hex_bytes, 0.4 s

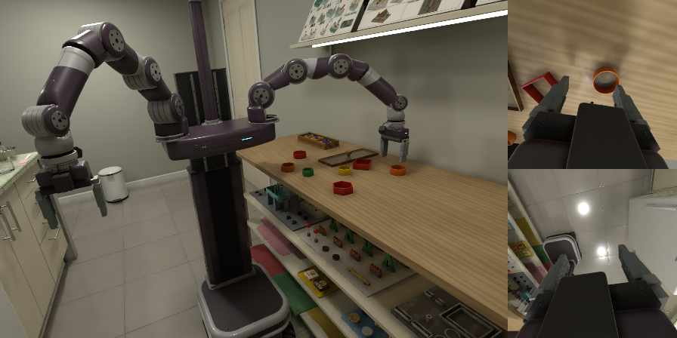R -439 289 598, 0 100 0, -92 0 -40, 94. L 545 412 1154, 0 100 1, 41 1 -91, 84. Base. Camera 478, -3 33 94, 100 10 0

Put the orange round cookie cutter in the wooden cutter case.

8008008008008008000007ED92D8128037EC80A1A1800800800
